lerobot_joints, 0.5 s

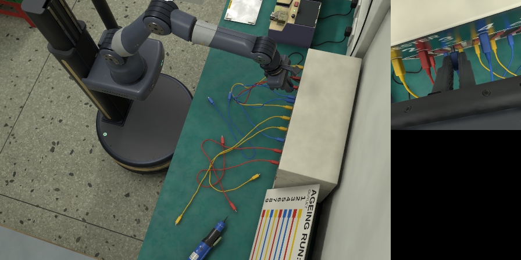R joints 2 47 48 1 58 -2, 739 -21 984, 45 0 -89, 0 -100 0, 11. Torso joints 418. Base. Camera 754 -694 2248, -21 32 -92, 95 30 -11
{"j1.pos": 2.0, "j2.pos": 47.0, "j3.pos": 47.9, "j4.pos": 0.9, "j5.pos": 58.4, "j6.pos": -2.2, "grip.pos": 10, "t1.pos": 417.8, "forward.pos": 0.0, "left.pos": 0.0, "turn_left.pos": 0.0}

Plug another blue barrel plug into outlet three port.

{"j1.pos": 2.0, "j2.pos": 51.0, "j3.pos": 40.9, "j4.pos": 0.9, "j5.pos": 61.4, "j6.pos": -2.2, "grip.pos": 0, "t1.pos": 417.7, "forward.pos": 0.0, "left.pos": 0.0, "turn_left.pos": 0.0}
